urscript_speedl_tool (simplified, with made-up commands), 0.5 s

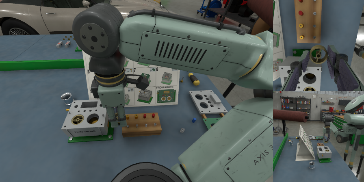R -55 312 207, 1 100 0, 10 0 -100, 38. Base. Head 13 45. Camera 1318, 0 70 71, 100 0 0

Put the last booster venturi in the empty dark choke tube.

speedl(in_tool([-0.158, -0.046, 0.004, -0.01, -0.01, -0.38]), a=5)
rq_move(185)
set_base([0.000, 0.000, 0.000])
set_head([0.00, 0.00])
